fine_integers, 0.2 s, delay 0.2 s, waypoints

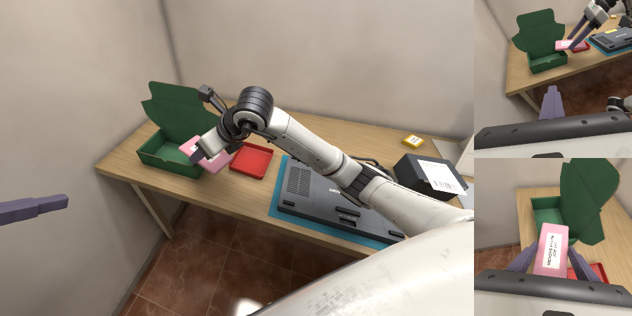R 538 -89 117, 57 27 -78, 47 -88 3, 79. L 452 227 166, 46 -63 -62, -81 -59 0, 0. Base. Head -22 46. Camera 145 -30 487, 64 -26 -72, -37 -93 0
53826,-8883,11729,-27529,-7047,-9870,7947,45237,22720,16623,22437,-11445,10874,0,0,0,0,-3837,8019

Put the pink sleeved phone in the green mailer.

61562,-3780,10942,-26865,-8333,-9740,6971,45195,22798,16634,22296,-11541,10836,46,59,-8,8,-3809,8001
